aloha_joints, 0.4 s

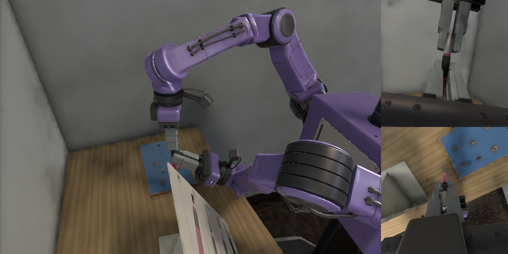R joints 149 4 31 77 10 -94 65, 534 -97 217, -1 1 -100, -13 -99 -1, 12. L joints 117 -13 47 103 -126 -134 8, 526 -95 171, 90 -14 42, -15 -99 0, 12. Torso joints 591. Base. Camera 536 384 585, -9 -83 -55, -99 11 -1
[2.036, -0.230, 0.816, 1.796, -2.193, -2.337, 0.138, 0.13, 2.608, 0.073, 0.535, 1.336, 0.178, -1.647, 1.129, 0.13, 0.591, 0.000, 0.000, 0.000]

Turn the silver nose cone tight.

[2.041, -0.228, 0.818, 1.798, -2.192, -2.332, 0.135, 0.00, 2.687, -0.108, 0.316, 1.330, 0.439, -1.619, 1.968, 0.00, 0.590, 0.000, 0.000, 0.000]
